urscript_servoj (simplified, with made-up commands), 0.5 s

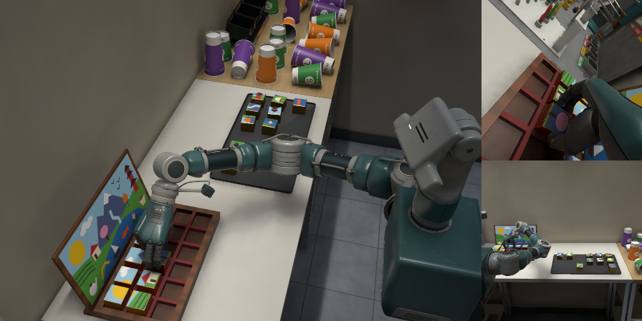R joints 74 24 -64 70 99 -71 -54, 627 21 66, 10 9 -99, -2 100 9, 41, tips 15 18 124, 24 74 125, 6 74 125, -10 42 56, -22 41 51. Torso joints 628. Base. Camera 248 700 1032, 19 -73 -66, -97 -25 0
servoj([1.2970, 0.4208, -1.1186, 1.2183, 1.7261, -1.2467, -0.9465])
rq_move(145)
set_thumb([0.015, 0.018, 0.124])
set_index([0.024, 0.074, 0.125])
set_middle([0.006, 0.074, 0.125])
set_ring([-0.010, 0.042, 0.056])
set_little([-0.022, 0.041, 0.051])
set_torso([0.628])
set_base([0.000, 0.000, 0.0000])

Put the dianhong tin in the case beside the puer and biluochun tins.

servoj([1.2948, 0.3911, -1.1147, 1.1455, 1.7531, -1.2795, -0.9693])
rq_move(184)
set_thumb([0.016, 0.029, 0.123])
set_index([0.024, 0.068, 0.124])
set_middle([0.006, 0.068, 0.123])
set_ring([-0.011, 0.043, 0.056])
set_little([-0.021, 0.041, 0.051])
set_base([0.000, 0.000, -0.0001])
